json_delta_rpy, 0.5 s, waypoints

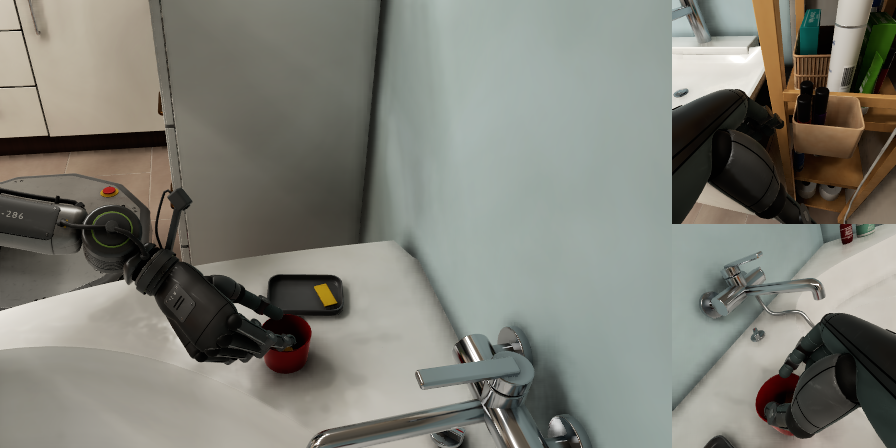R 522 -738 67, 81 13 -57, 16 -99 0, 20, tips 18 29 148, 18 82 149, 8 53 85, -12 47 77, -26 47 69. L 552 759 340, 42 22 -88, 46 -89 0, 114, tips 18 13 147, 25 -124 148, 5 -124 149, -15 -125 145, -33 -123 122. Camera 444 -1317 670, 20 78 -59, 98 -21 5

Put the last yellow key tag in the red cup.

{"right": {"position": {"x": 9.2, "y": 12.2, "z": 7.8}, "rotation": {"roll": -1.5, "pitch": 1.3, "yaw": 0.5}, "thumb": {"thumb_x": 0.2, "thumb_y": -0.2, "thumb_z": 0.0}, "index": {"index_x": -0.4, "index_y": -0.8, "index_z": 0.1}, "middle": {"middle_x": -0.7, "middle_y": -1.2, "middle_z": 3.9}, "ring": {"ring_x": 0.0, "ring_y": 1.0, "ring_z": 2.0}, "little": {"little_x": 0.5, "little_y": -0.2, "little_z": 1.5}}, "left": {"position": {"x": 0.1, "y": -0.2, "z": 0.1}, "rotation": {"roll": 0.0, "pitch": -0.1, "yaw": 0.0}}}
